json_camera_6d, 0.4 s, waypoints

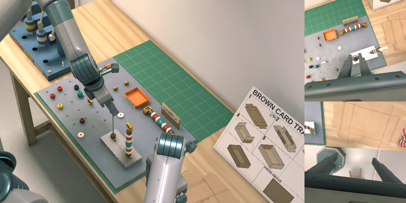R 31 292 1376, -6 68 74, 54 64 -54, 128. L -141 27 1684, 28 51 81, 46 67 -58, 23. Base. Camera 1480, 5 -67 -74
{"right": {"position": [0.031, 0.292, 1.376], "rotation": [0.837, -0.370, 0.404, 0.544, 0.638, -0.544], "gripper": 0.128}, "left": {"position": [-0.141, 0.027, 1.684], "rotation": [0.842, -0.538, 0.047, 0.459, 0.669, -0.585], "gripper": 0.023}, "base": [0.000, 0.000, 0.000]}

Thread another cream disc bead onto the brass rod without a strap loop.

{"right": {"position": [0.031, 0.292, 1.375], "rotation": [0.837, -0.370, 0.403, 0.544, 0.638, -0.544], "gripper": 0.128}, "left": {"position": [-0.143, 0.059, 1.722], "rotation": [0.841, -0.539, 0.046, 0.460, 0.668, -0.585], "gripper": 0.000}, "base": [0.000, 0.000, 0.000]}
